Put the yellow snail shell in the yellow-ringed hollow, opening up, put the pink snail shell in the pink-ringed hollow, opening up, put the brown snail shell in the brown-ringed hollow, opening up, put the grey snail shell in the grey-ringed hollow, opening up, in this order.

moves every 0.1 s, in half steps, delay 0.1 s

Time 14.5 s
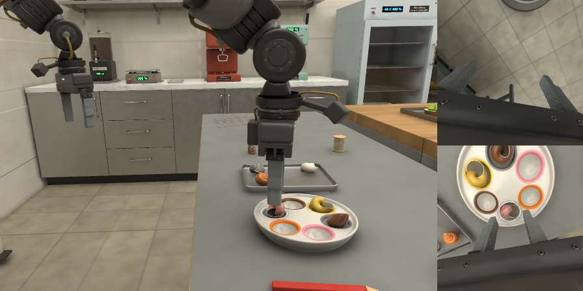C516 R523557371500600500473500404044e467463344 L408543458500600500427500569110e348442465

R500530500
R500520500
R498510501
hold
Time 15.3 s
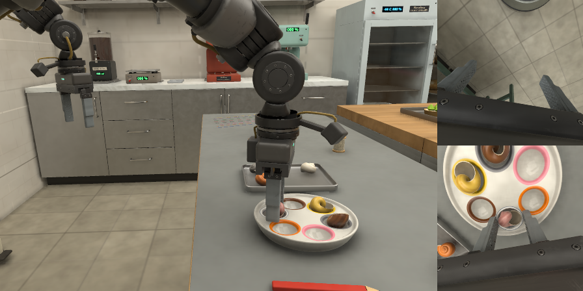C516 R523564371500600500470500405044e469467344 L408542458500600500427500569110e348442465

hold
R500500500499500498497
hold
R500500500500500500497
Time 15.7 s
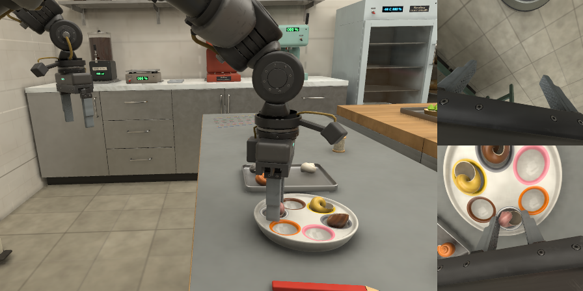C516 R523564371500600500470500405039e469467344 L408542458500600500427500568110e348442465

hold
hold
R500500500500500500496
R500500500500500500508
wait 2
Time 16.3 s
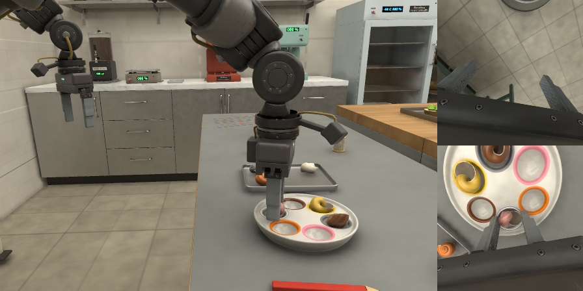C516 R523564371500600500470500405038e469467344 L408542458500600500427500568110e348442465

hold
hold
R500480500
R500458500500502500500
R504444494500514500500
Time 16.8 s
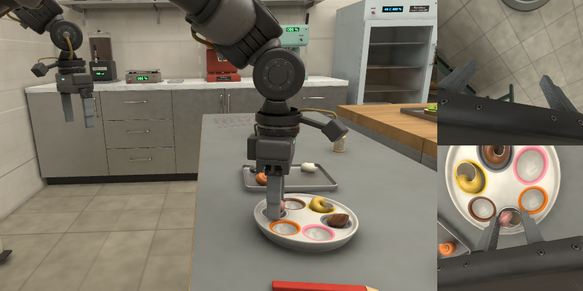C516 R523561371500600500470500405038e468466344 L408543458500600500427500569110e348442465

R509448487500530500500
R517466479500550500500
R522486472500562500500
R523498469500568500500
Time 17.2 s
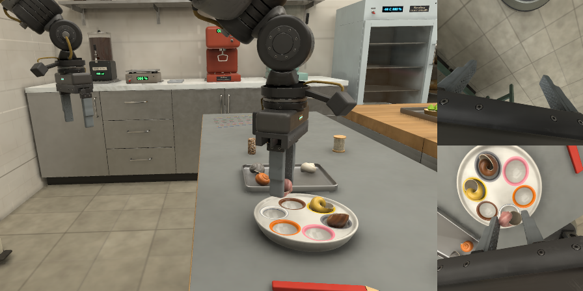C516 R525552368500600500447500415038e466463343 L408542459500600500427500568110e348442465

R523500469500568500500
R522498472500568500500
R523500469500568500500
R523502469500568500500
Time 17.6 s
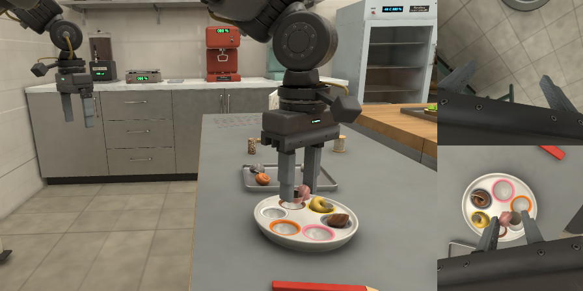C516 R530552362500600500413500451038e468467341 L408542458500600500427500569110e348442465

R523504469498566501500
R520504473498560501500
R517504479500548500500
R508502490500528500500
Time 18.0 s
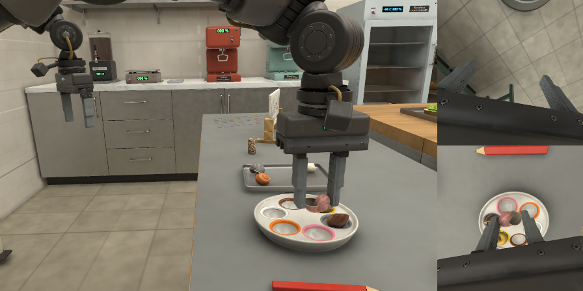C516 R535553356500600500400500493038e471472342 L408543458500600500427500569110e348442465

hold
R500500500499502498500
hold
hold
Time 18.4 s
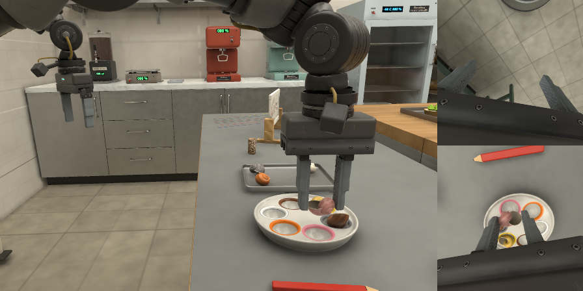C516 R535553355500600500400500502038e472473342 L408542459500600500427500569110e348442465

R500498500
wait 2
R498498501
hold
R500498500
hold
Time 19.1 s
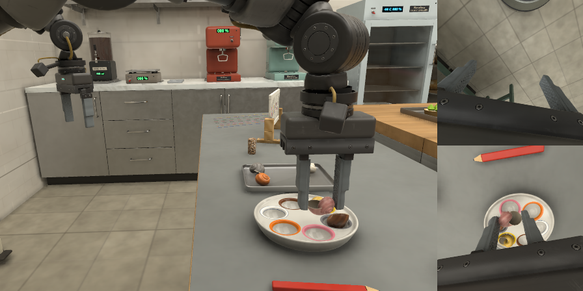C516 R535553355500600500400500502038e472473341 L408542458500600500427500569110e348442465

hold
hold
R500534500
R500562500
R502560499
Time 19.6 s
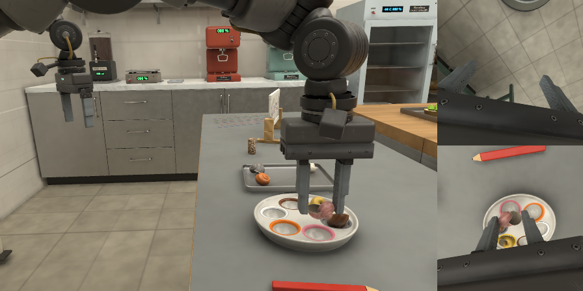C516 R535557355500600500400500502038e472474341 L408542459500600500427500569110e348442465

R503530501
R498508501
R497500499500500500510
R500500500500500500504
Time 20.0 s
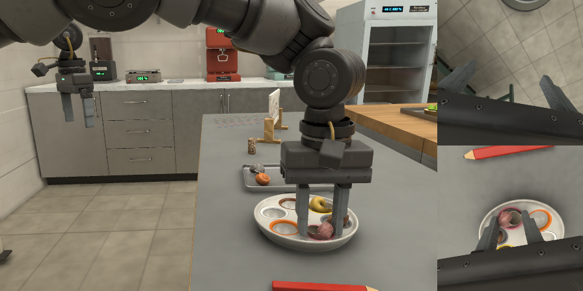C516 R536563355500600500400500502038e474478340 L408543458500600500427500569110e348442465

hold
R500500500500500500497
hold
hold
